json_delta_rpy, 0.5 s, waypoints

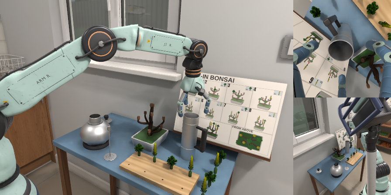R 593 -291 243, 13 2 -99, -34 94 -2, 106, tips 0 -61 146, 53 31 147, -53 30 146. Base. Camera -128 -653 560, 72 61 -33, 65 -76 2

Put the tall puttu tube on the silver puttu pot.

{"arm": {"position": {"x": 1.3, "y": -2.0, "z": -5.7}, "rotation": {"roll": -0.3, "pitch": -0.4, "yaw": -0.2}, "thumb": {"thumb_x": 0.0, "thumb_y": -0.8, "thumb_z": 0.1}, "index": {"index_x": -0.1, "index_y": 0.0, "index_z": 0.1}, "middle": {"middle_x": -0.6, "middle_y": 0.3, "middle_z": 0.1}}}
